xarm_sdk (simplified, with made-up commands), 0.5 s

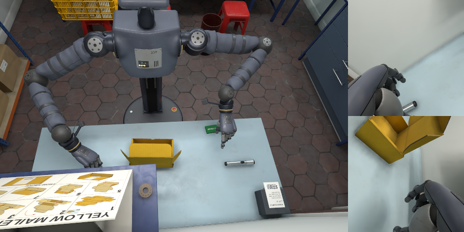R 544 -296 87, 35 -12 -93, 40 92 3, 35, tips 15 13 125, 16 81 126, 6 43 74, -10 40 66, -21 39 60. L 479 323 162, 32 -5 -95, -95 -3 -32, 51, tips 15 -2 125, 15 -93 126, 7 -43 74, -10 -40 66, -21 -39 60. Base. Camera 799 12 1071, -45 10 -89, 9 99 6
right.set_servo_cartesian([544.3, -295.5, 87.4, 178.0, 21.3, 156.0])
right.set_gripper_position(308)
right.move_thumb(15.1, 12.6, 124.7)
right.move_index(15.6, 81.4, 125.6)
right.move_middle(6.4, 43.2, 74.3)
right.move_ring(-10.2, 40.2, 65.7)
right.move_little(-21.2, 38.8, 59.6)
left.set_servo_cartesian([478.6, 322.7, 161.9, -161.6, -3.0, -89.4])
left.set_gripper_position(456)
left.move_thumb(14.6, -1.6, 124.7)
left.move_index(14.8, -92.7, 125.5)
left.move_middle(6.6, -43.4, 73.8)
left.move_ring(-9.8, -40.3, 66.2)
left.move_little(-21.0, -38.8, 59.8)
base.move(0.0, 0.0, 0.0)

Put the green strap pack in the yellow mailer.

right.set_servo_cartesian([631.1, -382.3, 71.1, 179.6, 28.4, 166.1])
right.set_gripper_position(305)
right.move_thumb(15.0, 12.6, 124.7)
right.move_index(15.6, 81.6, 125.7)
right.move_middle(6.4, 43.3, 74.8)
right.move_ring(-10.3, 40.3, 65.7)
right.move_little(-20.8, 38.7, 59.7)
left.set_servo_cartesian([382.9, 346.7, 93.0, -176.3, -0.9, -85.4])
left.set_gripper_position(455)
left.move_thumb(14.7, -1.6, 124.7)
left.move_index(14.9, -92.5, 124.9)
left.move_middle(6.6, -43.5, 73.9)
left.move_ring(-9.9, -40.4, 66.2)
left.move_little(-20.8, -38.7, 59.9)
base.move(0.1, 0.0, 0.0)
